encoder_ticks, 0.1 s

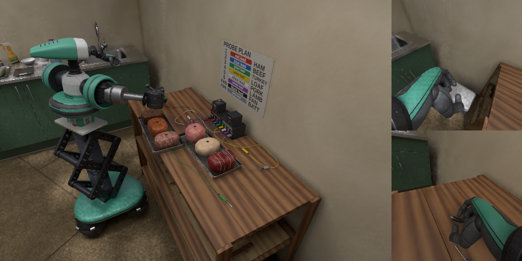R joints 84 68 -98 109 71 -31 48, 514 -186 25, -5 40 -91, 99 14 1, 11, tips 17 28 106, 17 66 108, 6 43 74, -10 40 66, -21 39 60. L joints 53 61 -27 117 64 -74 73, 538 210 244, 17 -57 -81, -94 -33 3, 11, tips 18 -29 106, 17 -66 108, 6 -44 74, -10 -40 66, -22 -40 59. Torso joints 265. Base. Camera -711 -1291 905, 70 43 -57, 52 -85 0
3006,2825,934,3286,2856,1699,2593,11,17,28,106,17,66,108,6,43,74,-10,40,66,-21,39,60,2647,2740,1744,3376,2778,1205,2873,11,18,-29,106,17,-66,108,6,-44,74,-10,-40,66,-22,-40,59,265,0,0,2048

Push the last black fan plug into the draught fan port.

3002,2818,933,3273,2863,1704,2583,11,17,28,106,17,66,108,6,43,74,-10,40,66,-21,39,59,2647,2739,1744,3376,2778,1205,2873,11,18,-29,106,17,-66,108,6,-44,74,-10,-40,66,-21,-39,59,265,0,0,2048
